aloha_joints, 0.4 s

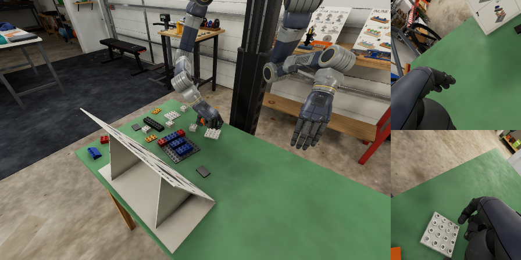R joints 31 19 -74 84 53 -75 -71, 324 32 43, 0 0 -100, -31 95 0, 37, tips 15 10 115, 15 82 115, 6 43 74, -10 40 66, -21 39 59. L joints 24 -14 31 125 33 -86 -41, 289 371 164, 0 0 -100, -99 -11 0, 96, tips 15 12 123, 21 -106 124, 4 -106 125, -13 -107 122, -28 -104 102. Torso joints 661. Base. Camera 855 416 563, -58 -51 -63, -65 76 -2
[0.419, -0.237, 0.549, 2.188, 0.580, -1.501, -0.718, 1.00, 0.015, 0.012, 0.123, 0.021, -0.106, 0.124, 0.004, -0.106, 0.125, -0.013, -0.107, 0.122, -0.028, -0.104, 0.102, 0.546, 0.339, -1.296, 1.458, 0.926, -1.309, -1.240, 0.39, 0.015, 0.010, 0.115, 0.015, 0.082, 0.115, 0.006, 0.043, 0.074, -0.010, 0.040, 0.066, -0.021, 0.039, 0.059, 0.661, 0.000, 0.000, 0.000]

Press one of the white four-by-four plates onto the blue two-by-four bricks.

[0.419, -0.237, 0.549, 2.188, 0.580, -1.501, -0.718, 1.00, 0.015, 0.012, 0.123, 0.021, -0.106, 0.124, 0.004, -0.106, 0.125, -0.013, -0.107, 0.122, -0.028, -0.104, 0.102, 0.496, 0.338, -1.307, 1.430, 0.932, -1.287, -1.258, 0.39, 0.015, 0.010, 0.114, 0.015, 0.083, 0.114, 0.006, 0.043, 0.074, -0.010, 0.040, 0.066, -0.022, 0.039, 0.059, 0.661, 0.000, 0.000, 0.000]
